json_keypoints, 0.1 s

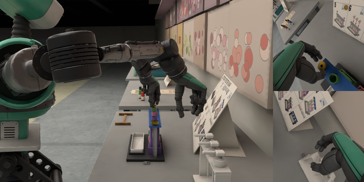R 518 -261 1065, 0 0 -100, 98 21 0, 38, tips 15 20 125, 24 74 125, 7 74 126, -10 40 66, -22 40 59. L 552 132 1014, 1 -1 -100, -65 -76 0, 32, tips 14 -23 124, 23 -70 125, 6 -70 125, -10 -41 66, -21 -39 59. Base. Camera 83 -1092 1297, 30 94 -17, 95 -31 -1
{"right": {"points": [518.4, -261.2, 1185.3, 489.8, -267.4, 1065.4, 546.7, -255.4, 1065.3], "thumb": [14.8, 20.4, 124.5], "index": [24.1, 73.5, 125.1], "middle": [6.5, 73.6, 125.5], "ring": [-9.9, 40.0, 65.9], "little": [-21.6, 39.5, 59.0]}, "left": {"points": [550.9, 133.4, 1133.9, 535.1, 112.4, 1014.0, 568.7, 152.1, 1013.8], "thumb": [14.4, -23.3, 124.3], "index": [23.3, -70.0, 125.5], "middle": [6.4, -70.5, 125.0], "ring": [-9.9, -40.6, 65.8], "little": [-21.0, -39.1, 59.3]}, "base": [0.0, 0.0, 0.000]}

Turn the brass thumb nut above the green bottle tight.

{"right": {"points": [518.4, -261.2, 1185.3, 489.8, -267.3, 1065.4, 546.7, -255.3, 1065.3], "thumb": [15.0, 20.5, 124.6], "middle": [6.5, 73.7, 125.5], "ring": [-9.9, 39.9, 65.9], "little": [-21.7, 39.7, 59.0]}, "left": {"points": [551.1, 131.5, 1126.5, 544.6, 107.4, 1006.7, 555.6, 154.5, 1006.4], "thumb": [15.4, -26.3, 124.3], "index": [23.3, -67.0, 125.5], "middle": [6.4, -68.5, 125.0], "ring": [-10.0, -40.7, 65.4], "little": [-21.4, -39.1, 58.8]}, "base": [0.0, 0.1, 0.000]}
